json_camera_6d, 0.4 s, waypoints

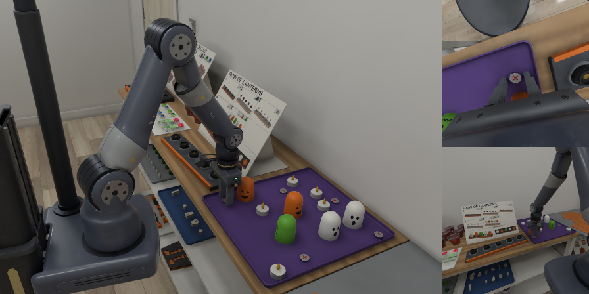R 16 160 1187, -2 87 49, -43 -45 79, 38. Base. Camera 738, 2 -87 -48
{"arm": {"position": [0.016, 0.160, 1.187], "rotation": [-0.904, 0.189, -0.383, -0.427, -0.448, 0.786], "gripper": 0.038}, "base": [0.000, 0.000, 0.000]}

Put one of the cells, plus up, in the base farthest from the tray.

{"arm": {"position": [0.016, 0.163, 1.188], "rotation": [-0.904, 0.190, -0.383, -0.427, -0.448, 0.786], "gripper": 0.017}, "base": [0.000, 0.000, 0.000]}
